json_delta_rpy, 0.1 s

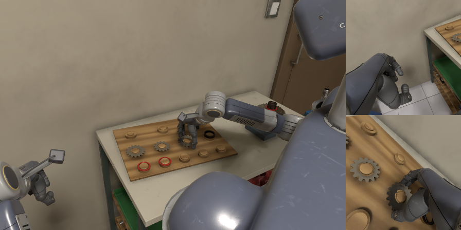R 527 -205 827, 0 -1 -100, 97 -23 1, 69, tips 15 5 125, 24 89 125, 7 89 125, -10 40 63, -21 39 56. L 502 303 912, 6 -33 -94, -98 15 -11, 11, tips 17 -28 107, 18 -65 108, 6 -44 74, -10 -40 66, -21 -39 60. Base. Camera -21 383 1405, 63 -58 -51, -66 -75 4

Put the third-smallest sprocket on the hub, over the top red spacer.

{"right": {"grip": 0.56}}
